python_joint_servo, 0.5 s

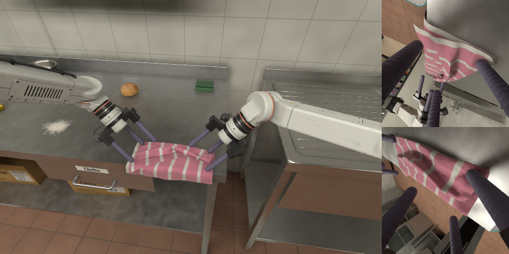R joints 97 38 80 97 110 66 -28, 579 30 919, -15 65 -75, 79 -38 -48, 92. L joints 140 38 12 94 21 -73 -46, 583 246 920, -14 -64 -76, 79 39 -47, 100. Torso joints 650. Camera 139 12 1417, 75 11 -65, 14 -99 0
right.servo_j([1.693, 0.655, 1.403, 1.689, 1.926, 1.160, -0.487])
right.gripper.move(0.092)
left.servo_j([2.435, 0.667, 0.218, 1.644, 0.363, -1.280, -0.811])
left.gripper.move(0.100)
torso.move(0.650)

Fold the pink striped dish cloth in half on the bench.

right.servo_j([1.708, 0.730, 1.386, 1.881, 1.894, 1.083, -0.350])
right.gripper.move(0.093)
left.servo_j([2.582, 0.724, 0.113, 1.850, 0.297, -1.193, -0.833])
